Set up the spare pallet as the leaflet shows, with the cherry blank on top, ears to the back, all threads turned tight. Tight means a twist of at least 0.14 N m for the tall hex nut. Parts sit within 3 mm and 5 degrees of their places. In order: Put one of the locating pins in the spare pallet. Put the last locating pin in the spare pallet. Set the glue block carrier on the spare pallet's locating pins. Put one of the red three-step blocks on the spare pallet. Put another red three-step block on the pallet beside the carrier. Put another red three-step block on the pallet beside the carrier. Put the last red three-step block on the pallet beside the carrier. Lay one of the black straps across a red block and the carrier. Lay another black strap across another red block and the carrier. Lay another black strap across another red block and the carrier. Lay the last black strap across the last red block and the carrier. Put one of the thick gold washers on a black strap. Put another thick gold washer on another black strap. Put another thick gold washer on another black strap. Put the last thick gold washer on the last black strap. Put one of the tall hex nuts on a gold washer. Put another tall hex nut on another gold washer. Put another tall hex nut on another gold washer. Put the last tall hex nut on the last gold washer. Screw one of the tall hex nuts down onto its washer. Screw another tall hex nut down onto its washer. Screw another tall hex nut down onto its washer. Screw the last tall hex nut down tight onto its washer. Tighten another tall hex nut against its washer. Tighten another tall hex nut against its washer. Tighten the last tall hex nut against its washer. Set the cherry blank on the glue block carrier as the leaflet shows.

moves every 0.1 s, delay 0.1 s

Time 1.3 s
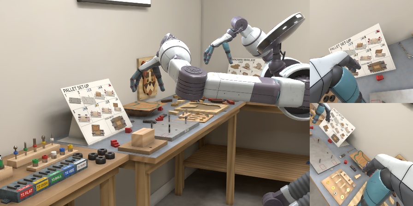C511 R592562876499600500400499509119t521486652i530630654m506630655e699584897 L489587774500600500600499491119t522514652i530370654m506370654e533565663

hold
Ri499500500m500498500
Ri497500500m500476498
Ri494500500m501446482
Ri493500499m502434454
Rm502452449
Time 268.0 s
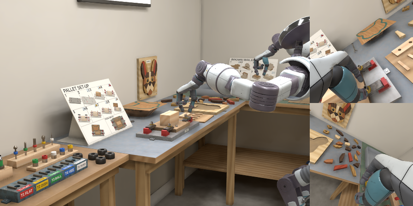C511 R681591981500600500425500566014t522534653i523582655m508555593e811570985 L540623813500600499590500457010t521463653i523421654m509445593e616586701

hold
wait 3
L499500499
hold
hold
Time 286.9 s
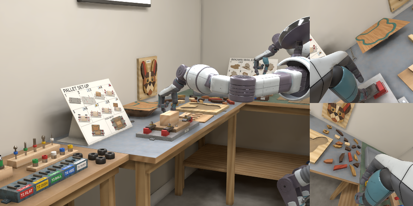C511 R681591981500600500425500566014t522534653i523582655m508555593e812569984 L515629829500600500590500457009t524463653i524422655m509445593e596580718

L489499478t494499500
L489499484t492497500
Lt491491499
L498501500
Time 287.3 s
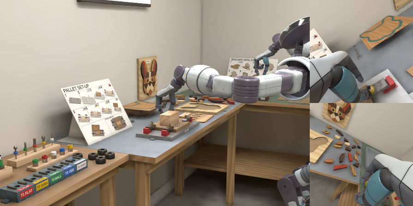C511 R681591981500600500425500566014t522534653i523582655m508555593e811569984 L512629821500600500590500457012t522465654i523420655m509445593e599580715

Lt499499500
Lt501501500
hold
hold
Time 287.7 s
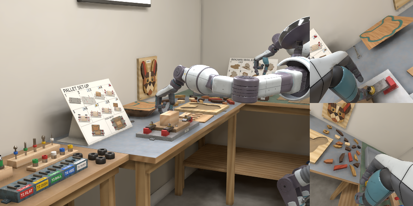C511 R681591981500600500425500566014t522534653i523582655m508555593e811569984 L512629822500600500590500457010t520463653i523420655m509445593e599580715

L501501500t501500500
hold
hold
hold
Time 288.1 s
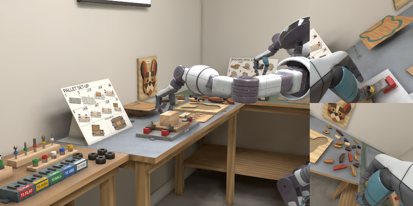C511 R681591981500600500425500566014t522534653i523582655m508555593e811569984 L512629822500600500590500457010t521463653i523420655m509445593e599580715

hold
L515500492
L529500486
L527500495
L515501511
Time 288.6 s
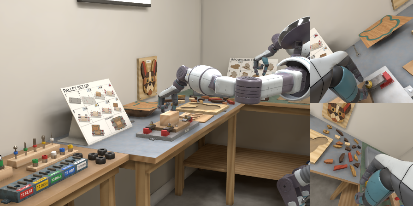C511 R681591981500600500425500566014t522534653i523582655m508555593e811569985 L517629819500600500590500457010t521463653i523420655m509445593e603581711

L509501521i500501500
L510500526
L496499526i502511499
L478498519i501509499
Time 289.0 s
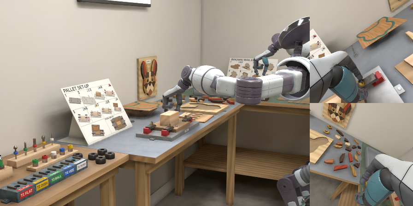C511 R681591981500600500425500566014t522534653i523582655m508555593e811569984 L522630825500600500590500457013t521463653i522415656m509445593e601580712

L475501503i500502500
L484504487i500499500
L489501479
L491499477t495499500
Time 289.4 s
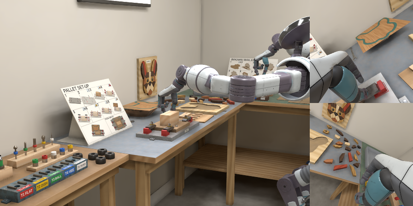C511 R681591981500600500425500566014t522534653i523582655m508555593e811569984 L515629828500600500590500457010t526464654i523422655m509445593e597580717

L505499476t492497499
L521501480t493493498
L524502496t498498499
L516501513t499500500
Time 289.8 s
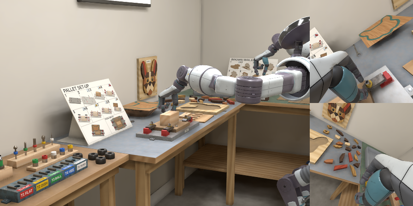C511 R681591981500600500424500566014t522534653i523582655m508555593e811569984 L517629819500600500590500457010t521463653i524421655m509445593e603580711

L511500522t501501500
L510499526
L496499525i502511498
L478498519i501509498
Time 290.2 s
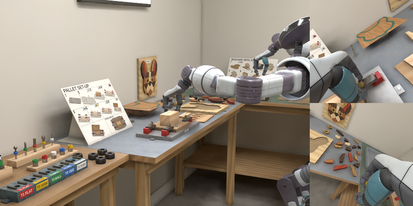C511 R681591981500600500425500566014t522534653i523582655m508555593e811569984 L522630825500600500590500457013t521463653i523415656m509445593e601580712

L476501503i500501499
L484503487i499499500
L489500479
L491498477t495499500i500499501
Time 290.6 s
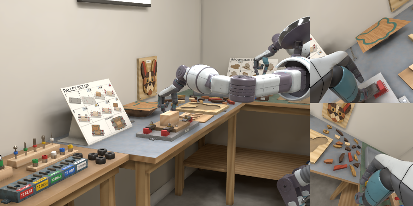C511 R681591981500600500425500566014t522534653i523582655m508555593e811569984 L515629828500600500590500456010t526464653i523422654m509445593e597580717

L505500476
Re500500501 L521502480t493493499e522505480
L524502496t499498500
L516500512
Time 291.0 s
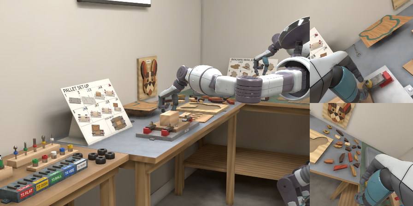C511 R681591981500600500424500566014t522534653i523582655m508555593e811569984 L517629819500600500590500457010t521464653i523421655m509445593e603580711

L511500521
L511499524
L499499512i502511498
L485496496i501510498
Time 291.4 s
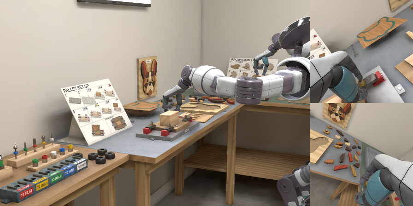C511 R681591981500600500425500566014t522534653i523582655m508555593e811569984 L522629824500600500590500457013t521463653i523414656m509445593e601580712

L484491491i500502499
L492485495
L498475499i500498501
L501469501
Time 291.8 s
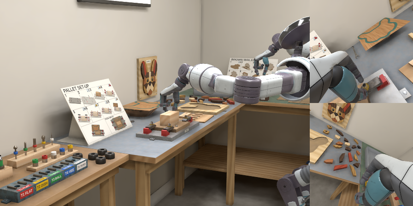C511 R681591981500600500425500566014t522534653i523582655m508555593e811569984 L518627823500600500590500457009t521463653i524423654m509445593e600580713

L501474501i500499500
L500483500
hold
L499498500
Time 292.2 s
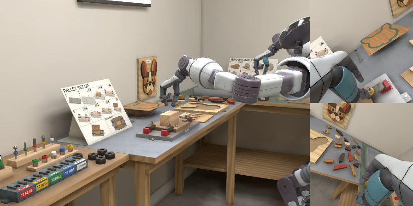C511 R681591981500600500425500566014t522534653i523582655m508555593e811569984 L518615823500600500590500457009t521463653i524421655m509445593e599579714

hold
hold
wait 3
L499501500
hold
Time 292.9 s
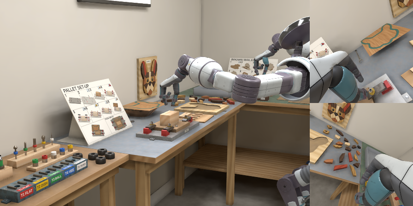C511 R681591981500600500425500566014t522534653i523582655m508555593e811569984 L518615823500600500590500457010t521463653i524421655m509445593e599579714

hold
hold
L502501497500495500500t501498500
L503502493500489500500t501499500i500501500
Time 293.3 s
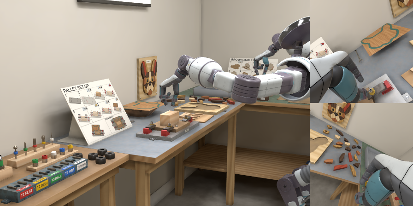C511 R681591981500600500425500566014t522534653i523582655m508555593e811569984 L517615823500600500590500457010t521463653i524421655m509445593e599579714

L504505493500480500500
L503508494500472500500
L502511497500467500500
L501512498500467500500
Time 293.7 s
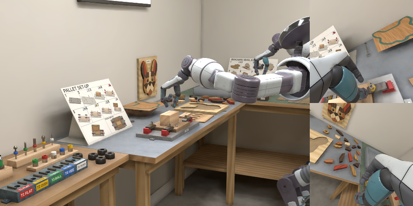C511 R681591981500600500425500566014t522534653i523582655m508555593e811569984 L519618820500600500599500487008t522462653i524422655m509445593e599579715

L501512499500469500500
L501511500499472500500
L501510500499480500500e485498515
L500509501499489500500e491498509
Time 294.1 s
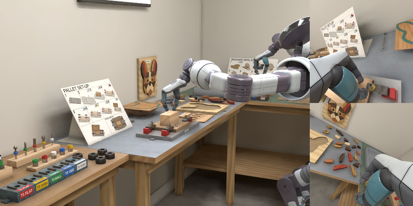C511 R681591981500600500425500566014t522534653i523582655m508555593e811569984 L519622819500600501596500529008t522462653i524422655m509445593e592579721

L500506500e495499504
L500503500499499500500e497500502
Le499499501
hold
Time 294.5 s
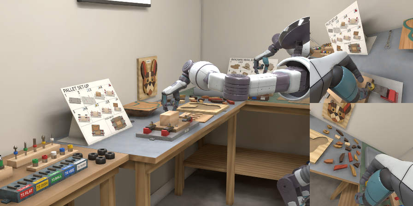C511 R681591981500600500425500566014t522534653i523582655m508555593e811569984 L519625819500600500594500535008t522462653i524422655m509445593e590579723

hold
L498503506500501500500
L497506511500502500500
L497510510500502500500
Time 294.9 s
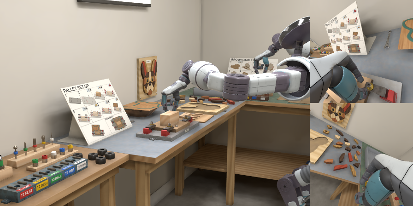C511 R681591981500600500425500566014t522534653i523582655m508555593e811569984 L519625820500600500594500534008t522462653i524422655m509445593e590578724

L498511506
L499509502500501500500
L500506501
L500503500
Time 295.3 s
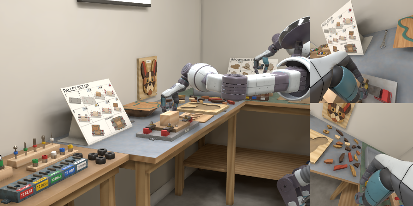C511 R681591981500600500425500566014t522534653i523582655m508555593e811569984 L518629823500600499595500532008t522462653i524422655m509445593e588579726

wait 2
Lt500498500
Lt500495500i500504501
Lt500495500
Lt500495500i501505500
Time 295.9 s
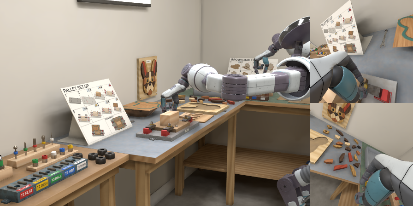C511 R681591981500600500425500566014t522534653i523582655m508555593e811569984 L518630823500600499595500532006t522460653i524422655m509445593e588579726

Lt500495500i501506500
Lt500499499i501503499
Lt501486495i502516494m500500498
L500501500500501500500t503473489i505529488m500501496
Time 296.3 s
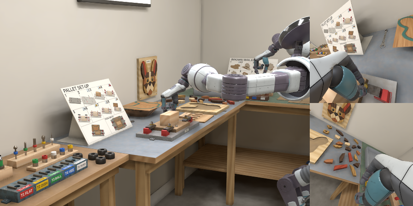C511 R681591981500600500425500566014t522534653i523582655m508555593e811569984 L518629823500600500595500532000t522457654i524426656m509445593e588579726

L500500500500508500500t504463483i507537481
L500500500500515500500i507536482m500500496
L500500500500519500500m500500496
L500500500500519500500m500500496
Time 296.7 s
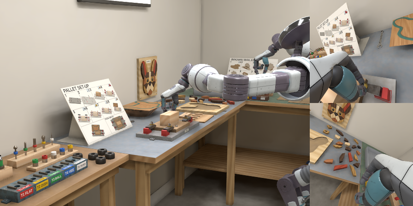C511 R681591981500600500425500566014t522534653i523582655m508555593e811569984 L518630823500600499598500522000t521455653i524428655m509446589e590579724

L500500500501519500500t505465484m500500496
L500500500501519500500
L500500500501517500500m500500496
L500500500500515500500
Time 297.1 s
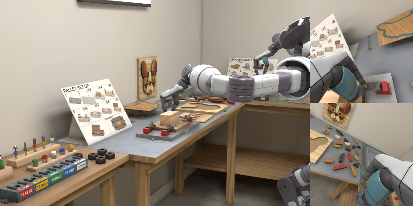C511 R681591981500600500425500566014t522534653i523582655m508555593e811569984 L518630823499600499600501495000t521454653i525428655m509446584e595580718

L500500500500514500500m500500497
L500500500500513499500m500499498
L500500500501510499500
L500500501501507500500
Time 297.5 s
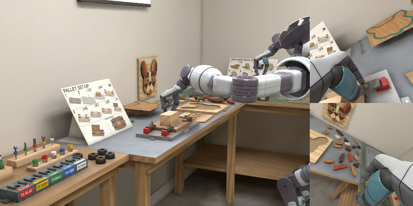C511 R681591981500600500425500566014t522534653i523582655m508555593e811569984 L518630823499600499597500475000t523454653i524428655m509445580e598580715

L500500501500505500500
L500500501500504500500
L500500501500504500500
L500500501500505500500
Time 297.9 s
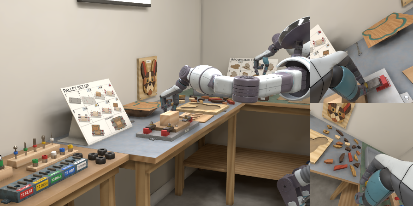C511 R681591981500600500425500566014t522534653i523582655m508555593e811569984 L517630823499600499594500467000t523455653i524428655m509445579e599580714

L500500501500509500500
L500500500500511499500
L500500500500509499500
L500500501500506500500
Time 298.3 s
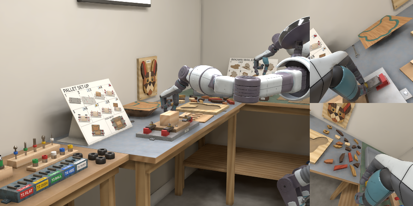C511 R681591981500600500425500566014t522534653i523582655m508555593e811569984 L517630823499600499591501459000t524455653i524428655m509445579e600580713

L500500501500504500500
L500500501501504500500
L500500501501504500500
L500500501500503500500
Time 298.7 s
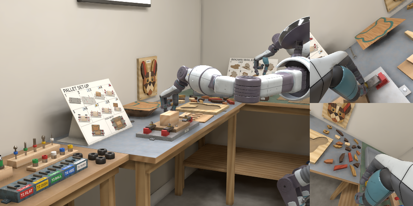C511 R681591981500600500425500566014t522534653i523582655m508555593e811569984 L517630823499600500587500451000t524455653i524428655m509445579e601580713

hold
hold
L500500500
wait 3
Lt500464484i507536482m500499499
hold
L500500500
hold
